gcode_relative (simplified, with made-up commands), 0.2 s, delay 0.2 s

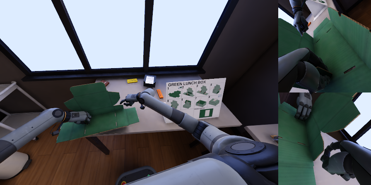R 581 -50 819, 14 21 -97, 52 81 25, 0, tips 35 77 95, 30 110 120, 6 40 65, -13 38 59. L 522 271 799, 17 1 -99, -18 98 -2, 0, tips 18 -41 122, 24 -54 123, 6 -55 123, -13 -53 121. Base. Head -14 46. Camera 123 -22 1428, 68 -17 -72, -25 -97 0

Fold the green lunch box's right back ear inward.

T1 G91 G1 X-30.8 Y19.0 Z0.5 A0.1 B-0.2 C-5.3 S0.0
T2 G91 G1 X0.0 Y0.0 Z0.0 A0.0 B0.0 C0.0 S0.2
